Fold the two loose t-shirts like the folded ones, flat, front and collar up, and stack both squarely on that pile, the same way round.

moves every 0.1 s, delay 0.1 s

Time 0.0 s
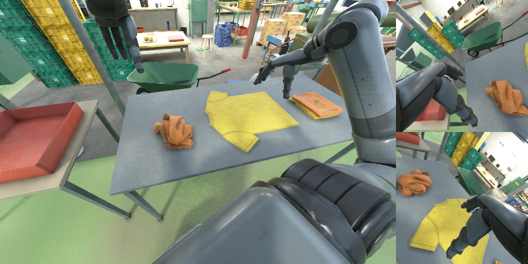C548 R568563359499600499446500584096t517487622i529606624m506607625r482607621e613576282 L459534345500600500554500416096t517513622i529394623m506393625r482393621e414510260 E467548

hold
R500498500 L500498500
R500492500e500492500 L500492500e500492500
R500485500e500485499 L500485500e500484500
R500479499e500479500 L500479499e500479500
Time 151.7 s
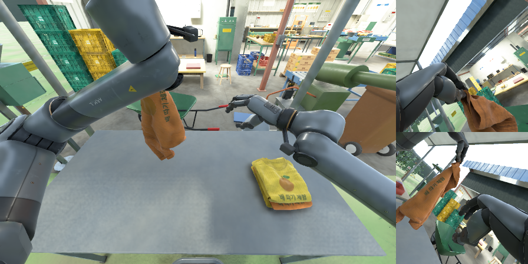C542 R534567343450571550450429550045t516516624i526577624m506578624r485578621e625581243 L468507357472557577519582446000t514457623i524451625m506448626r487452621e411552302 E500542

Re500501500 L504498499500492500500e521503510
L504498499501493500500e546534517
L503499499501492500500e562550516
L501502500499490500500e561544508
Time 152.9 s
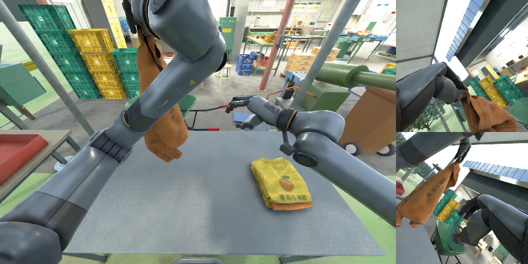C542 R534568343450571550450429550045t516516624i526577624m506578624r485578621e625581243 L469508355453557567533582453000t514457623i524451625m506448627r487452621e442569309 E500542

hold
hold
hold
hold
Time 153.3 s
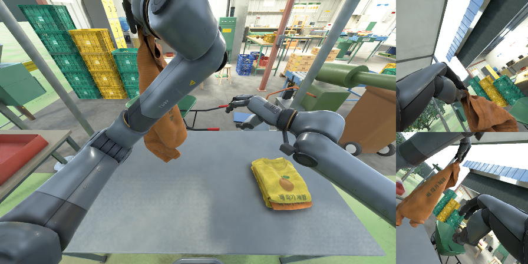C542 R534568343450571550450429550045t516516624i526577624m506578624r485578621e625581243 L469508355453557567533582453000t514457623i524451624m506448627r487452621e442568309 E500542

hold
hold
hold
hold
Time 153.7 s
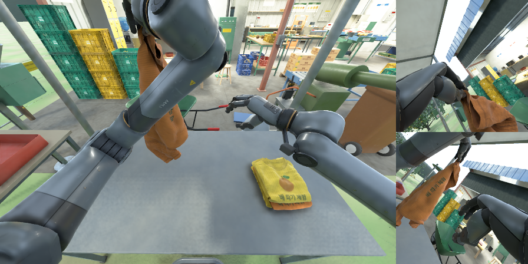C542 R534568343450571550450429550045t516516624i526577624m506578624r485578621e625581243 L469508355453557567533582453000t514457622i524451624m506448626r487452621e442568309 E500542

hold
hold
hold
hold
hold
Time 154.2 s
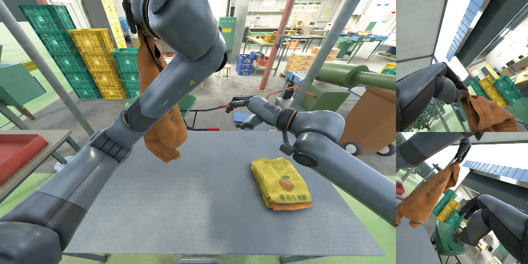C542 R534568343450571550450429550045t516516624i526577624m506578624r485578621e625581243 L469508355453557567533582453000t514456622i524451624m506448627r487452621e442568309 E500542

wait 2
R503502499500501499500 L501501510499502500500e506506499
R505504499499501498500 L502502520499503499500e512511498
R507505500498501498500 L503504524499504499500e515513497
R508506500497502498500 L504505525499504500500e512511497
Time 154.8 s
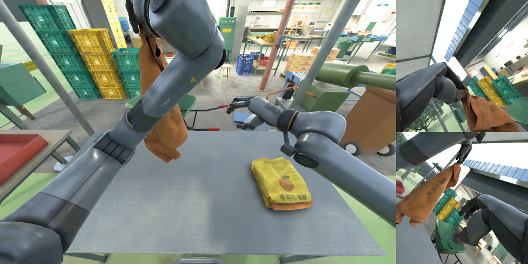C542 R535568343451572550450430551045t516516624i526577624m506578624r485578621e625580242 L470508360455558568533581452000t514456622i524451624m506448627r487452621e445571309 E500542

R508507499497502498500 L503506525499504500500e507507498
R508507499497502497500 L502507525499505499500
R509507499497502497500 L502508525498505499500
R509507499497502497500 L503509526498505499500
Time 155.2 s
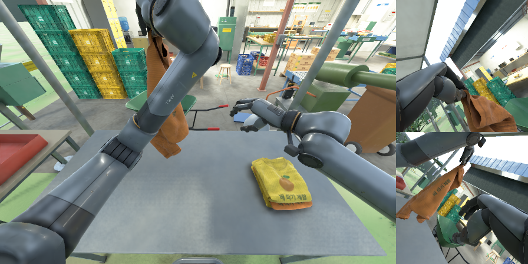C542 R539571343455575548449434556045t516516624i526577624m506578624r485578621e626578240 L471510371460560569530580448000t513456622i524451624m506448627r487452621e448574308 E500542

R510508499497502497500 L503510526499505499500
R511509499496502497500 L503512526499506499500
R511508499496502497500 L503513525499506499500
R510508499497502497500 L503514525498506499500
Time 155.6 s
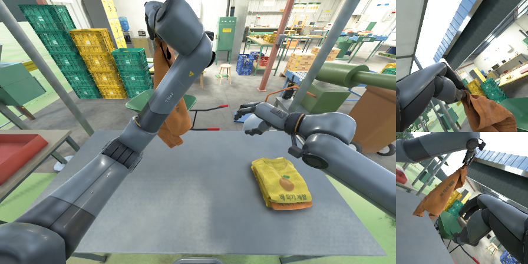C542 R544575342460580545448439560045t516516624i526577624m506578624r485578621e627575237 L473515383466563570527578443000t513456622i524451624m506448627r487452621e448575307 E500542

R510508499497502497500 L503516525498505499500
R511509499496503497500 L503518525498505499500
R511508499496503497500 L503522526498505499500
R510508499497502497500 L503525527497505499500
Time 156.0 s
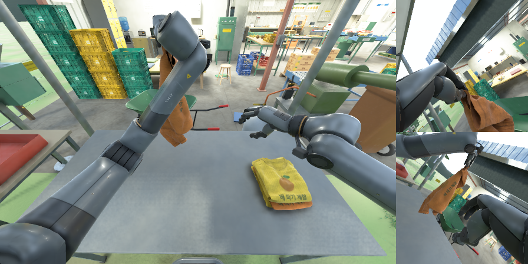C542 R548579342465584542448445565045t516516624i526577624m506578624r485578621e628573234 L475522394473565570523576439000t513456622i524451624m506448627r487452621e448577306 E500542

R510508499497502497500 L503528526497505499500e496505498
R510507500497502497500 L502530522498505499500e494507497
R509507499497502498500 L501531516497504499500
R508507499497502498500 L501531509497504499500
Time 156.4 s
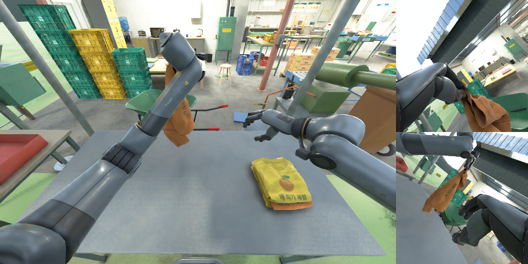C542 R553583341470587539448451569045t516516624i526577624m506578624r485578621e628572232 L476535405479569569520573434000t513456622i524451624m506448627r487452621e447580305 E500542

R508507499497502498500 L501530500497503499500
R508506499497502497500 L500531493497501499500
R507505499 L500531485497500499500
R506504499498501498500 L500531479497500499500e488522487
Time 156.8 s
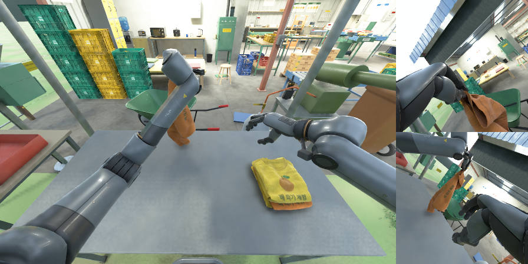C542 R557586341474590536448456573045t516516624i526577624m506578624r485578621e628571231 L476549406482572567519569430000t513456622i524451624m506448627r487452621e445588302 E500542

R504503499 L500532475496500499500e486522485
L499533473496500499500
L499532472496500499500
L500531471496500499500
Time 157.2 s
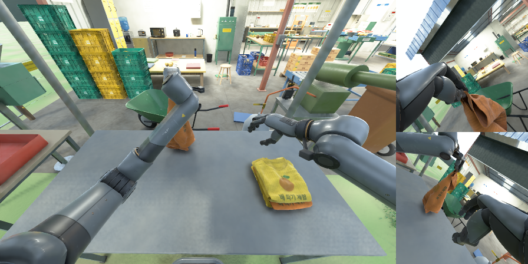C542 R559587341476591534448458574045t516516624i526577624m506578624r485578621e628570231 L476563396483576563520565427000t513456622i524451624m506448627r487452621e441598294 E500542

L500530472496500499500
L500528475496501499500
L500517485
L500506495t509464479
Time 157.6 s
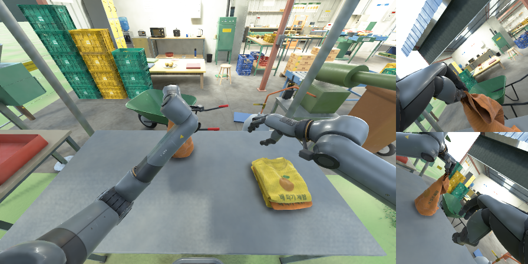C542 R559587341476591534448458574045t516516624i526577624m506578624r485578621e628570231 L476577384485579559520561423000t513456622i524451624m506448627r487452621e438608285 E500542

hold
hold
hold
hold
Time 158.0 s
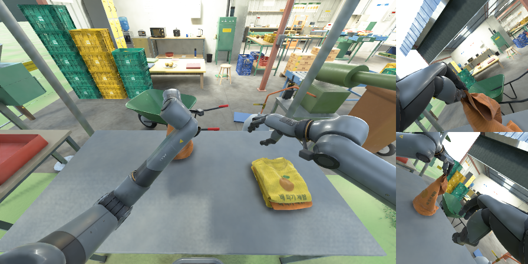C542 R559587341476591534448458574045t516516624i526577624m506578624r485578621e628570231 L476578382485580559520560423000t513456622i524451624m506448627r487452621e438609283 E500542

hold
R501500499
hold
hold
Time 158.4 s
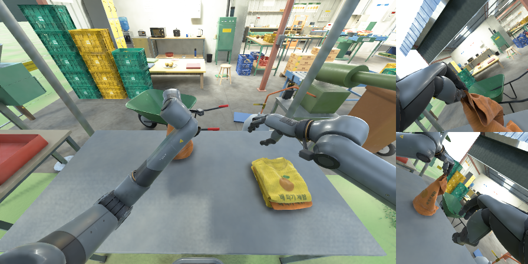C542 R559587340476591534448458574045t516516624i526577624m506578624r485578621e628570230 L476578383485580559520560423000t513456622i524451624m506448627r487452621e438609283 E500542

hold
L499512489498500500500
L499524477497501500500e491514481
L500529472497501499500e489516475
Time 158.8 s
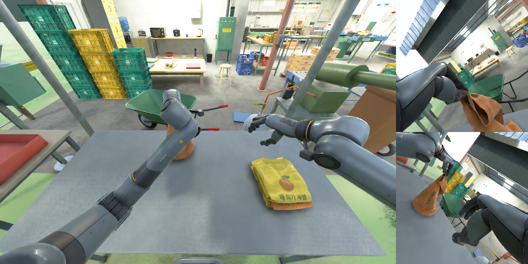C542 R559587340476591534448458574045t516516624i526577624m506578624r485578621e628571230 L476580381485580558520560422000t513456622i524451624m506448627r487452621e438610282 E500542

L500528472496501499500
L499528472496501499500
R500500500 L500528472496501499500
L500527472496501499500
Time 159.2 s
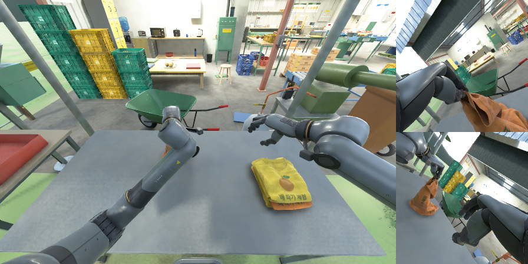C542 R559587340476591534448458574045t516516624i526577624m506578624r485578621e628571230 L476593368487583554519555419000t513456622i524451624m506448627r487452621e433617270 E500542

L500526472496501500500
L500526472496501500500
L500526472496501499500e489507472
L500526473497501499500
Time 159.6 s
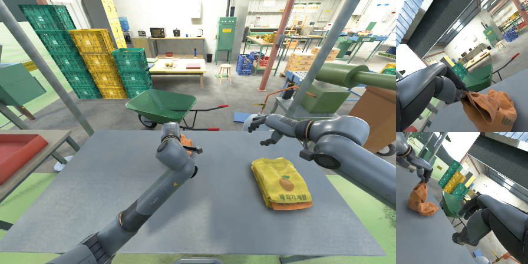C542 R559587340476591534448458574045t516516624i526577624m506578624r485578621e628571230 L476605356489586550519551416000t513456622i524451624m506448627r487452621e430622257 E500542

L499525474497501499500
L499525474496501499500
L500525474495501499500
L500525475495500499500
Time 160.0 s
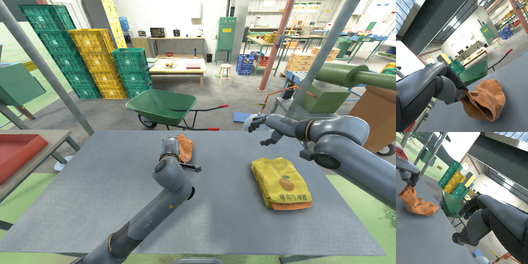C542 R559587340476591534448458574045t516516624i526577624m506578624r485578621e628571230 L476616344491589546518547413000t513456622i524451624m506447627r487452621e426624245 E500542

L500524475496500499500e491499476
L500523476496501500500
L500523476496501500500
L500523477496501499500
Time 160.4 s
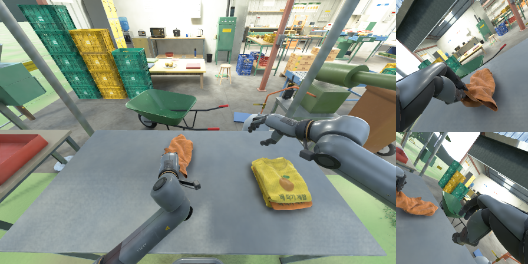C542 R559587340476591534448458574045t516516624i526577624m506578624r485578621e628570230 L476627333492591540518541411000t513456622i524451624m506447627r487452621e422624234 E500542

L500522477496501499500
L500521477496500499500
L500520478496500499500
L499520479496500500500e491493484
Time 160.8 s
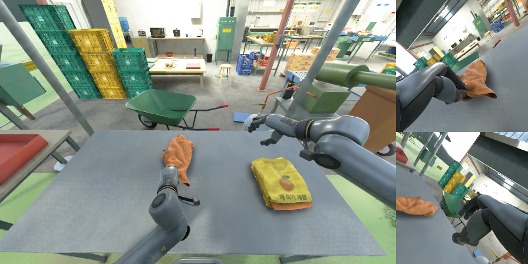C542 R559587340476591534448458574045t516516624i526577624m506578624r485578621e628570230 L476637323493593535517536408000t513456622i524451624m506447627r487452621e419622223 E500542

L500519480496501500500
L500519481497501499500
L500518481497500499500
L500517481497500500500
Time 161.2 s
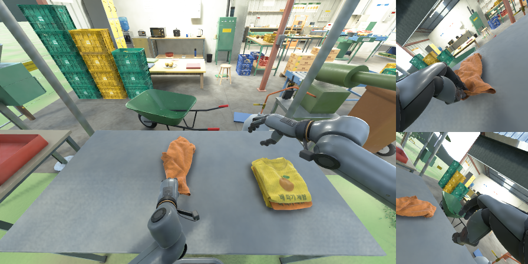C542 R559587340476591534448458574045t516516624i526577624m506578624r485578621e628571230 L476645314494595530517531406000t513456622i524451624m506447627r487452621e416619216 E500542

L500516482497501499500
L499515484497501499500
L499514486
L500508491499500500500
